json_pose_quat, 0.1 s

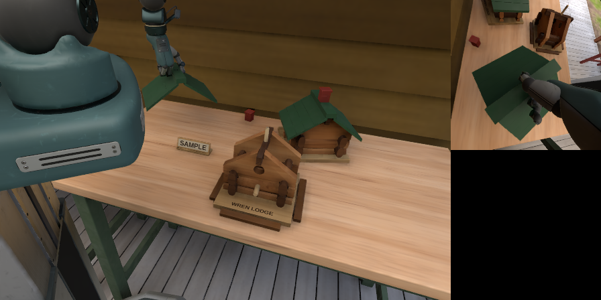R 268 525 1046, -9 60 -80, 13 -79 -60, 0, tips 66 89 72, 23 50 73, 6 34 82. Base. Camera 132 -428 1375, 30 76 -57, 93 -35 2
{"arm": {"position": [0.268, 0.525, 1.046], "rotation": [0.317, -0.945, -0.075, 0.025], "gripper": 0.000, "thumb": [0.066, 0.089, 0.072], "index": [0.023, 0.050, 0.073], "middle": [0.006, 0.034, 0.082]}, "base": [0.000, 0.000, 0.000]}

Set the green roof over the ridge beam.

{"arm": {"position": [0.290, 0.493, 1.073], "rotation": [0.314, -0.949, -0.005, 0.002], "thumb": [0.049, 0.093, 0.070], "index": [0.022, 0.050, 0.073]}}
